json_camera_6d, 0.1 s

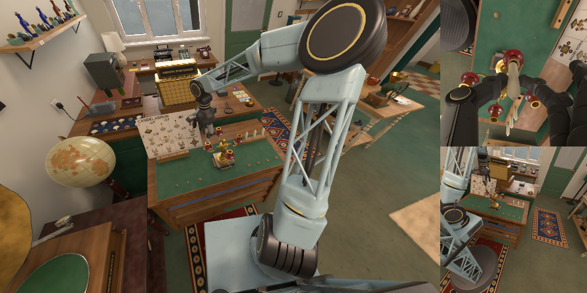R -77 -76 834, -1 65 76, -55 -64 54, 13, tips 0 -20 175, 30 95 176, 0 17 177, -30 95 176. Base. Head -8 49. Camera 909, 0 -66 -75
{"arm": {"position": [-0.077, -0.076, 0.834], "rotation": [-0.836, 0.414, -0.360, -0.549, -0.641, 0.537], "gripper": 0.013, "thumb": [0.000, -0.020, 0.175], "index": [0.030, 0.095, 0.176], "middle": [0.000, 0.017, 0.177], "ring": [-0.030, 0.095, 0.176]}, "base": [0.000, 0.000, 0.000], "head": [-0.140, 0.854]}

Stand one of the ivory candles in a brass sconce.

{"arm": {"position": [-0.077, -0.076, 0.836], "rotation": [-0.836, 0.414, -0.360, -0.549, -0.641, 0.536], "gripper": 0.000, "thumb": [0.000, -0.009, 0.172], "index": [0.030, 0.095, 0.176], "middle": [0.000, 0.000, 0.171], "ring": [-0.030, 0.095, 0.176]}, "base": [0.000, 0.000, 0.000], "head": [-0.142, 0.854]}
